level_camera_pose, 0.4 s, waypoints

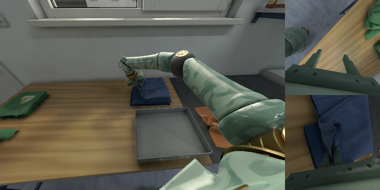R -13 413 527, 35 92 16, 93 -36 4, 9. L -454 323 85, -10 98 14, -60 -18 78, 70. Base. Head -30 42. Camera 490, 0 67 74, 100 0 0
R497603382535592516593464504009 L387581271490598514440482578070 B500500500 E500500

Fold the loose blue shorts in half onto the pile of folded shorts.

R496604382535592516593464504006 L387581271489598514440483578070
